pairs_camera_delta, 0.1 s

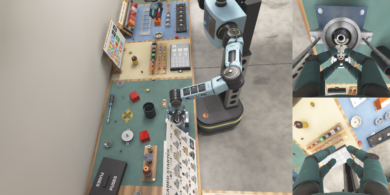R 78 -605 1732, 16 58 80, 57 -71 41, 26, tips 19 -21 131, 19 21 131, -19 21 131, -19 -21 131. L 190 93 1449, 14 44 89, -99 3 14, 15, tips 18 14 131, 19 -16 130, -19 -11 130, -19 12 130. Base. Camera 2124, -16 -58 -80

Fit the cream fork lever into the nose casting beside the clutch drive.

R: position x=+1 y=-1 z=+0 rotation rx=-0.1 ry=+0.0 rz=+0.1 grip=+1 index index_x=+0 index_y=+0 index_z=+1 middle middle_x=+0 middle_y=+1 middle_z=+0 ring ring_x=+0 ring_y=-1 ring_z=+0 | L: position x=-8 y=-30 z=-40 rotation rx=+0.0 ry=-0.1 rz=+0.0 grip=+5 thumb thumb_x=+0 thumb_y=+0 thumb_z=+1 index index_x=+0 index_y=-2 index_z=+1 middle middle_x=+0 middle_y=-1 middle_z=+0 ring ring_x=+0 ring_y=+1 ring_z=+0 | base forward=+0 left=+0 turn_left=+0.0
